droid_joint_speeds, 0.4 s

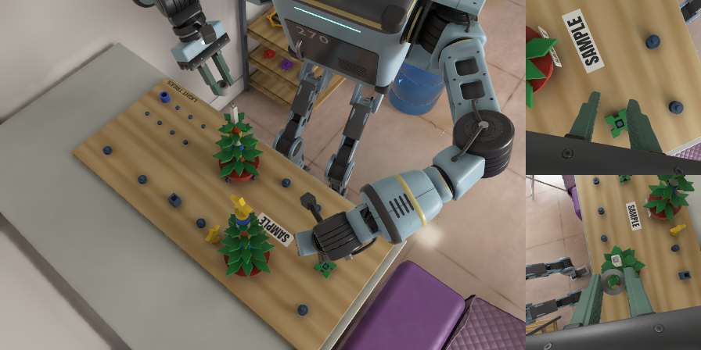R joints 143 51 -95 118 -61 67 -14, 433 -118 326, 8 49 -87, 98 -17 -1, 27. L joints 123 31 -114 71 123 -77 76, 568 199 109, -23 -24 -94, -70 71 -1, 33. Torso joints 410. Base. Camera 924 277 1007, -43 -26 -86, -51 86 -1

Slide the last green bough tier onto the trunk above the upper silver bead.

[0.00, 0.00, 0.00, 0.00, 0.00, 0.00, 0.00, 0.86, -0.25, -0.09, 0.05, -0.62, -0.12, -0.18, -0.77, 0.70, 0.000, 0.000, 0.000, 0.000]
